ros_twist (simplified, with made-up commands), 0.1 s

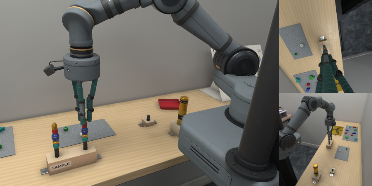R 371 366 1021, 0 0 -100, -87 -49 0, 15. Camera -275 536 1393, 80 -45 -39, -47 -88 6

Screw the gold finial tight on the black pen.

twist: {linear: {x: 0.000, y: 0.000, z: 0.000}, angular: {x: 0.00, y: 0.00, z: 0.00}}
gripper: {position: 0.009}
